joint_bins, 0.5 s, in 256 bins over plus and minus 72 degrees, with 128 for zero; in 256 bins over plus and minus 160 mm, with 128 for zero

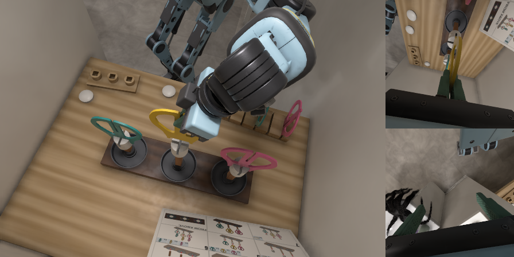R joints 47 114 21 135 -44 99 -131, 255 -337 399, 0 0 -100, 0 100 0, 110. L joints -44 116 98 55 105 -104 -61, 545 542 387, 22 -35 -91, 86 52 1, 4. Torso joints 398. Base. Camera 692 680 834, -31 -23 -92, -71 70 7

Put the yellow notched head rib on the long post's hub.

128 128 128 128 128 128 128 255 127 128 127 127 128 129 126 0 128 128 128 128
